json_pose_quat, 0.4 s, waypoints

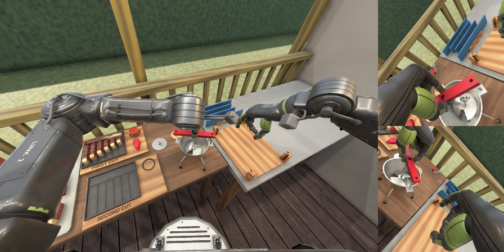R 399 -227 214, 0 0 -100, 82 57 0, 27, tips 15 22 124, 21 94 126, 6 33 110, -12 70 122, -28 72 109. L 424 -29 190, 4 0 -100, -100 8 -4, 7, tips 15 -31 124, 16 -61 125, 7 -45 62, -10 -43 56, -22 -41 51. Base. Camera 102 -4 560, 69 -1 -72, -2 -100 0
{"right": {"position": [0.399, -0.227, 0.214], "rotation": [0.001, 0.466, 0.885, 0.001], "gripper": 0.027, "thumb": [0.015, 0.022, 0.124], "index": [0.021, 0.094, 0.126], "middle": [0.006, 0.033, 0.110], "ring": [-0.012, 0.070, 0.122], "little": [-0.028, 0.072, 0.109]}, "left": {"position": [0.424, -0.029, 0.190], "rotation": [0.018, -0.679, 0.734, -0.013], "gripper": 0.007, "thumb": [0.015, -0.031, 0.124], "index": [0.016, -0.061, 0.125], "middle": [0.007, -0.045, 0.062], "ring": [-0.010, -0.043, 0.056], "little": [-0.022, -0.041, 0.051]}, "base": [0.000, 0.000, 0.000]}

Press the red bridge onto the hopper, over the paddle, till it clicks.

{"right": {"position": [0.399, -0.227, 0.215], "gripper": 0.026, "index": [0.021, 0.095, 0.126], "little": [-0.027, 0.073, 0.109]}, "left": {"position": [0.422, -0.030, 0.180], "rotation": [0.016, -0.679, 0.734, -0.013], "gripper": 0.000, "thumb": [0.017, -0.047, 0.119], "index": [0.018, -0.045, 0.119], "little": [-0.021, -0.041, 0.051]}}
